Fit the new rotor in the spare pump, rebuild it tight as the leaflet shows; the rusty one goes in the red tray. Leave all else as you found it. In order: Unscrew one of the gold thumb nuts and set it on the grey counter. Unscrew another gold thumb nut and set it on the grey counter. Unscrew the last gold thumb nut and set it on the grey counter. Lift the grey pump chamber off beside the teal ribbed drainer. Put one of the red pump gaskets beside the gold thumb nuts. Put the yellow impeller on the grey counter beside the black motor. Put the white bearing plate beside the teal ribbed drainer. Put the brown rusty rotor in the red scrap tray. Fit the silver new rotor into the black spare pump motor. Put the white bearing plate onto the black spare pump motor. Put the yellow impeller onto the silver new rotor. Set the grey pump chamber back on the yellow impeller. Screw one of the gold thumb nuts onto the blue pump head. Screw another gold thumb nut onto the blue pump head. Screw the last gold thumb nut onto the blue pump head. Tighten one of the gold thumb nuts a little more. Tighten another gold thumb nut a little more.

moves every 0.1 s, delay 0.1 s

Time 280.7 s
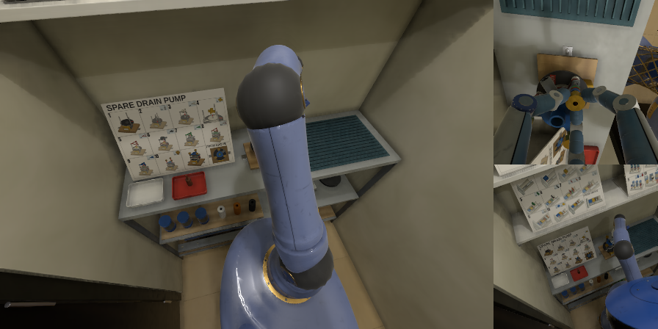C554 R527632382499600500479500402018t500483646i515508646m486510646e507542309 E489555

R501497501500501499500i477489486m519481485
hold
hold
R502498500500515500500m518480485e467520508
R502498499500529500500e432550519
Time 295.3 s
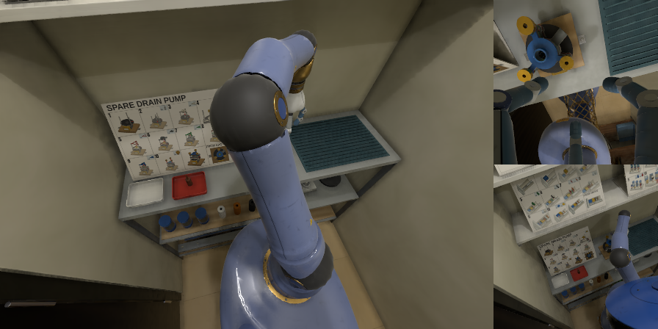C554 R534615372499600500586501448079t500452646i541524646m459524647e501539299 E489555

R554498491500488499500e522497509
R540498493500491499500
R523498495500494499500
hold
R501500500
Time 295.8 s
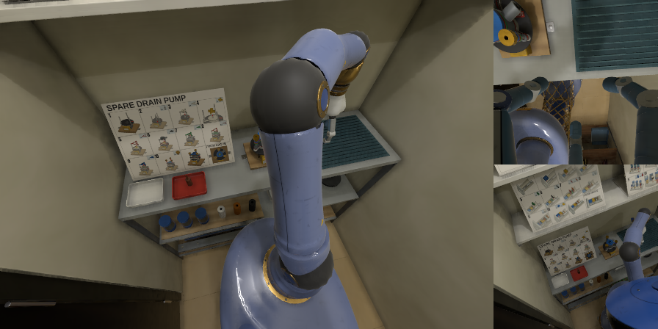C554 R558614368499600500594501467079t500452646i541524646m459524647e512537303 E489555

hold
hold
hold
hold
hold
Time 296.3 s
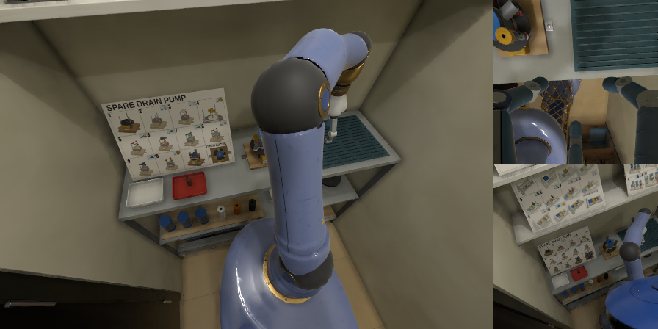C554 R559614368500600500594500467079t500452646i541524646m459524647e512537303 E489555

hold
hold
hold
hold
hold
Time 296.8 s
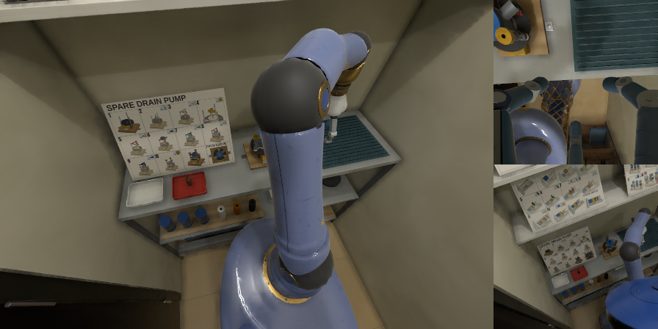C554 R559614368500600500594500467079t500452646i541524646m459524647e512537303 E489555

done
